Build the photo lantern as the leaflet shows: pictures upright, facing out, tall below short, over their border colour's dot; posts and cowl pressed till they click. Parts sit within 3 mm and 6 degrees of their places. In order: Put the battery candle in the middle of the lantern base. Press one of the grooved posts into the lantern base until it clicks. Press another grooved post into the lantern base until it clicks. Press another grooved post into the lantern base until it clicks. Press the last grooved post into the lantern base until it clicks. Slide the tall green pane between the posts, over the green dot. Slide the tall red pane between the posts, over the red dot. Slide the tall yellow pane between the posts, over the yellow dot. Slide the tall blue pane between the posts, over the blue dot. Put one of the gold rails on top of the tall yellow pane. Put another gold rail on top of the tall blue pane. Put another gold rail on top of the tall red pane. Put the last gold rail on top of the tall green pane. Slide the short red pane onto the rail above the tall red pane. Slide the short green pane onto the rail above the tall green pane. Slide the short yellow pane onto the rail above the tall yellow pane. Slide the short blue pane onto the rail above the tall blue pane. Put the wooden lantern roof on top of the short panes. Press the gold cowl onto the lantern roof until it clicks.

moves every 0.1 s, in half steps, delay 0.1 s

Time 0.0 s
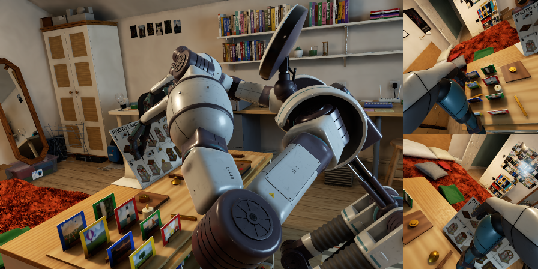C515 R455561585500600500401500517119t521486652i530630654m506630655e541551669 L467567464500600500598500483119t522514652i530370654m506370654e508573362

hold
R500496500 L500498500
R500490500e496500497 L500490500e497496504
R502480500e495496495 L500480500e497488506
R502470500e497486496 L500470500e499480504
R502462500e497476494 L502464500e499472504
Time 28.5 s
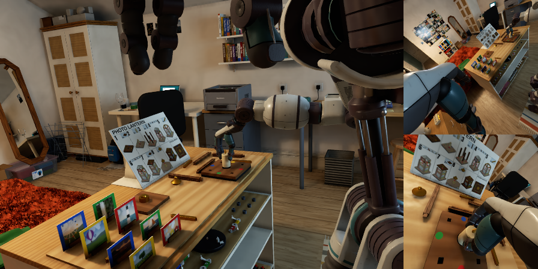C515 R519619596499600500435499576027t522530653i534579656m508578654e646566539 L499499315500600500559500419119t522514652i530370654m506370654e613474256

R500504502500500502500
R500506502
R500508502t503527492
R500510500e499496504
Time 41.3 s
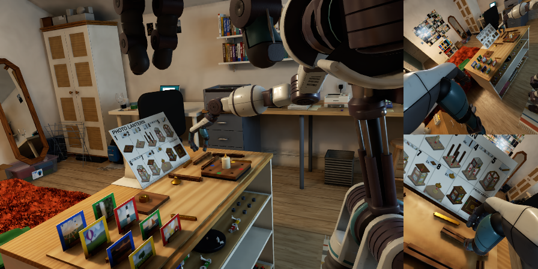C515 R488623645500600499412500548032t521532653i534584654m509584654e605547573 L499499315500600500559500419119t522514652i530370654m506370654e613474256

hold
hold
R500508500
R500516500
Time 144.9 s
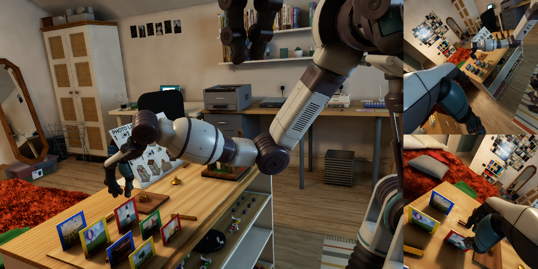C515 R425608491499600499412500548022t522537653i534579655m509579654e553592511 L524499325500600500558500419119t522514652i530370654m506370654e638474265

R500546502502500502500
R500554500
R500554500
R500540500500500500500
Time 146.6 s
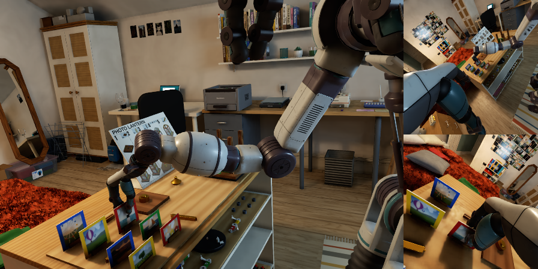C515 R425622491499600500412499548004t522544653i534568655m509570655e557594509 L524499325500600500558500419119t522514652i530370654m506370654e638474265

hold
Rt501506498i499496498m499498498
Rt502515494i498492496m499495496
Rt503522491i497489495m499491494
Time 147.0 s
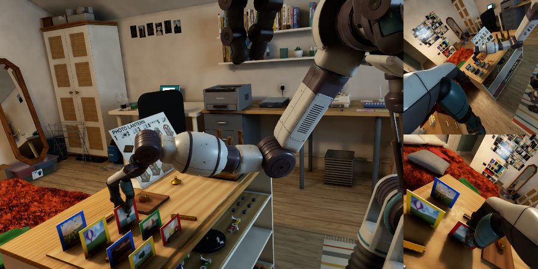C515 R425622491499600500412499548000t521546653i534565655m509566654e557594509 L524499325500600500558500419119t522514652i530370654m506370654e638474265

R500496500
R500492500t502521492i497489496m499491496
R500482500
R500472500e493494509
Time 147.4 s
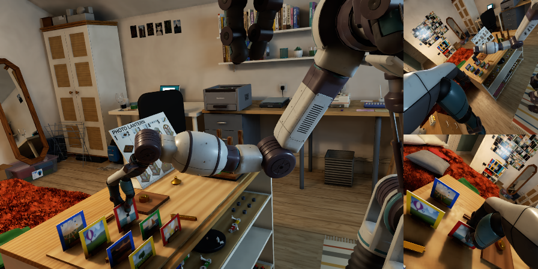C515 R425622491499600500412499548000t522547652i534564655m509565653e557594509 L524499325500600500558500419119t522514652i530370654m506370654e638474265

R500466500
R500470500
R500482500
R500492500
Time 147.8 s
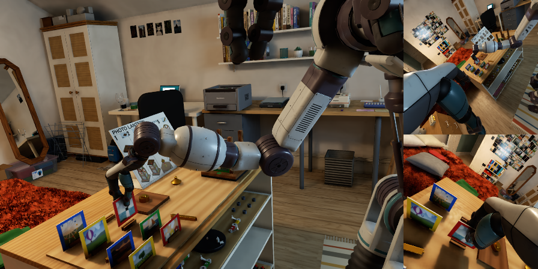C515 R425615491498600500412499548000t521547653i534564655m509565654e556593510 L524499325500600500558500419119t522514652i530370654m506370654e638474265

hold
hold
R502498500
hold
R507494505
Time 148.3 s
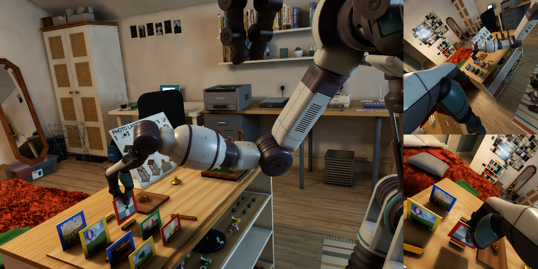C515 R425615491499600500412499548000t521547653i534564655m509565654e555593510 L524499325500600500558500419119t522514652i530370654m506370654e638474265

R515488512
R530476528
R545464542
R561450557502502500500
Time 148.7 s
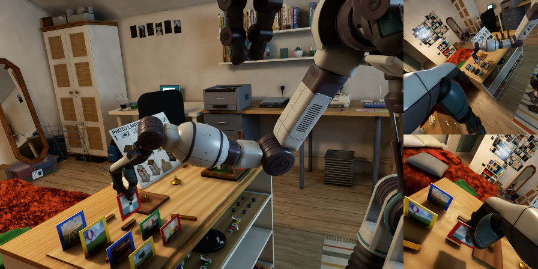C515 R429612495498600500412499548000t521547653i534564655m509565654e558593513 L524499324500600500558501419119t522514652i530370654m506370654e638474265

R570442564
R576440567502502500500e551496559
R573438568
R573438568502500500500
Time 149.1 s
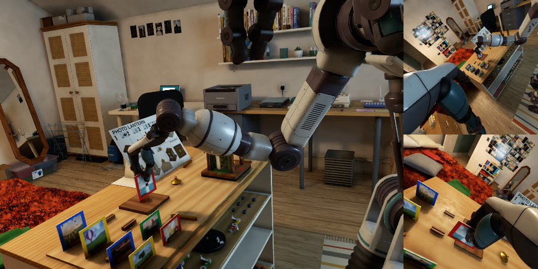C515 R443600507497600501413497549000t521547653i534564655m509565654e568594523 L524499325500600501558501419119t522514652i530370654m506370654e638474265

R573440568
R573440568502502498500
R573440568502502498500i496489495m499492496
R573440568502502500500
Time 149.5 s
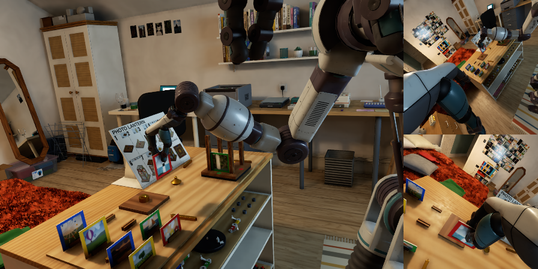C515 R458588521496600503413495549000t521547653i534564655m509565654e578592534 L524499325500600501558501419119t522514652i530370654m506370654e638474265

R573440568
R573438568502502500500e547476555
R573440568
R575446569502502498500
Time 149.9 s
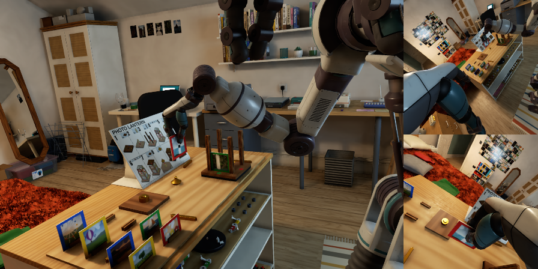C515 R473576535495600504414493550000t521547652i533564654m509565654e588589544 L524499325500600501558501419119t522514652i530370654m506370654e638474265

R577454571
R581470573502502500500
R582484578
R584494578502500500500
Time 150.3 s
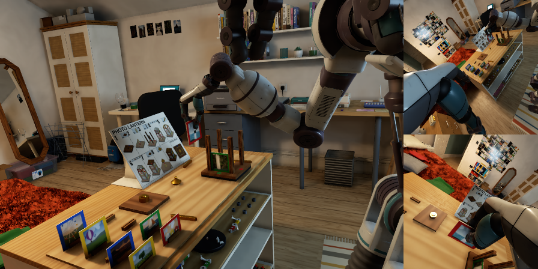C515 R489568549494600505414492551000t521547652i533564654m509565654e601585552 L524499325500600501558501419119t522514652i530370654m506370654e638474265

R586498580502502500500
R586500578502502500500
R586502578502502500500
R586500578
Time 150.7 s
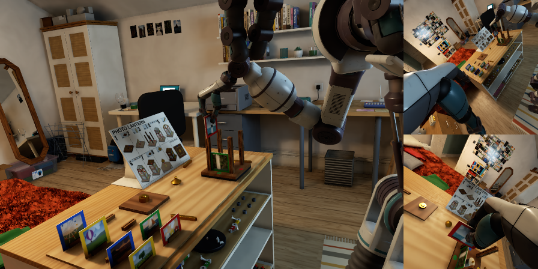C515 R506567565493600506415491551000t521547652i533564654m509565654e622583554 L524499325500600501558501419119t522514652i530370654m506370654e638474265

R586502578504502499500
R583502576
R577506571502502500500
R561512557
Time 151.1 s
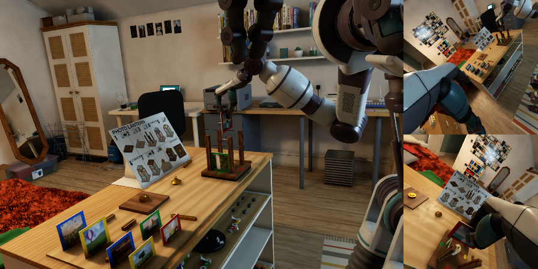C515 R523568581493599508415490552000t521547652i533564654m509565654e639582550 L524499325500600501558501419119t522514652i530370654m506370654e638474265

R541520538502500500500
R520520519
R507518507
R500510500
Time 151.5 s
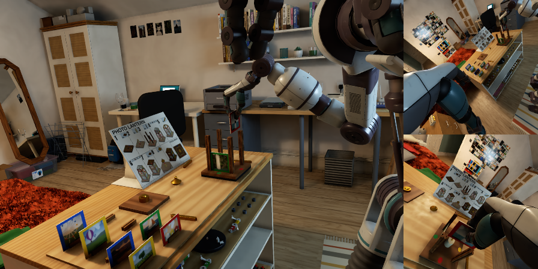C515 R531571588493599509415489552000t521547652i533564654m508565654e648582545 L524499325500600500558501419119t522514652i530370654m506370654e638474265

hold
hold
hold
R498500502502502500500t501521492
R496502501
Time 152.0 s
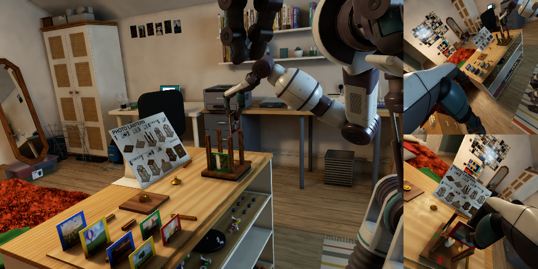C515 R531572588493599509415489552000t521547652i533564654m508565654e648583544 L524499325500600500558500419119t522514652i530370654m506370654e638474265

R496504499502502498500
R498506500
R500508500
R500510500
